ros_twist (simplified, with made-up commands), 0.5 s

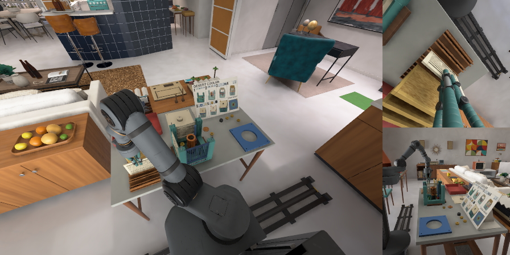R 485 278 126, 0 0 -100, -100 1 0, 11. Base. Camera 14 140 853, 62 -25 -74, -37 -93 0

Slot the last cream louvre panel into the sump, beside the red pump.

twist: {linear: {x: -0.001, y: -0.001, z: 0.191}, angular: {x: 0.01, y: 0.01, z: 0.32}}
gripper: {position: 0.000}
cmd_vel: {linear: {x: 0.000, y: 0.000}, angular: {z: 0.000}}
